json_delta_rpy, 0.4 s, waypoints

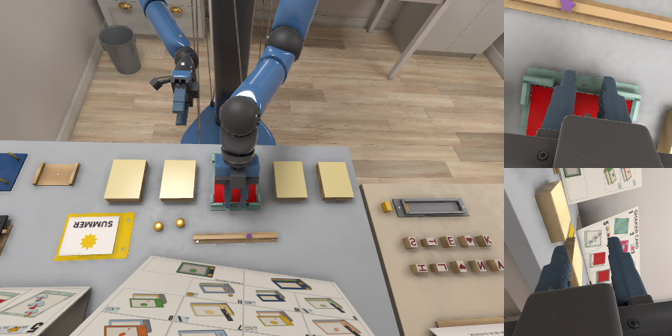R 420 -147 929, 100 0 0, 0 0 100, 40. L 655 1 896, 43 -1 -90, 0 -100 1, 26. Base. Camera 869 -24 1459, -47 11 -87, 4 99 10

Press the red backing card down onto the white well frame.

{"right": {"position": {"x": -0.3, "y": -0.1, "z": 0.2}, "rotation": {"roll": 0.0, "pitch": 0.2, "yaw": 0.0}}, "left": {"position": {"x": -19.8, "y": -12.7, "z": -6.3}, "rotation": {"roll": -0.1, "pitch": 0.1, "yaw": 0.0}, "grip": 0.45}, "base": {"forward": 0.1, "left": 0.0, "turn_left": 0.0}}
